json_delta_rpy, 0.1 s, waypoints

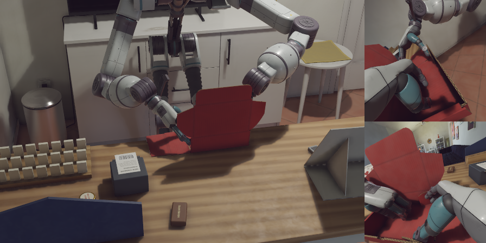R 770 -85 833, 6 75 -66, 100 -7 1, 104, tips 24 -2 154, 31 123 154, 4 121 154. L 776 49 803, 9 -1 -100, -7 100 -1, 36, tips 20 -29 153, 29 -84 154, 6 -86 154. Base. Camera 2344 -412 1902, -83 15 -54, 18 98 0

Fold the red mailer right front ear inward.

{"right": {"position": {"x": 1.0, "y": -16.0, "z": -2.0}, "rotation": {"roll": 0.0, "pitch": 0.3, "yaw": 1.2}, "grip": 0.94, "thumb": {"thumb_x": -0.2, "thumb_y": -8.3, "thumb_z": -1.9}, "index": {"index_x": -1.0, "index_y": -0.1, "index_z": 0.0}, "middle": {"middle_x": 2.8, "middle_y": 0.6, "middle_z": 0.4}}, "left": {"position": {"x": -0.5, "y": 0.0, "z": -12.0}, "rotation": {"roll": -1.1, "pitch": 0.1, "yaw": -0.9}, "grip": 0.28, "thumb": {"thumb_x": 1.0, "thumb_y": -3.0, "thumb_z": -0.1}, "index": {"index_x": 0.0, "index_y": -1.7, "index_z": 0.0}, "middle": {"middle_x": 0.0, "middle_y": -0.6, "middle_z": 0.0}}, "base": {"forward": 0.1, "left": 0.1, "turn_left": 0.0}}
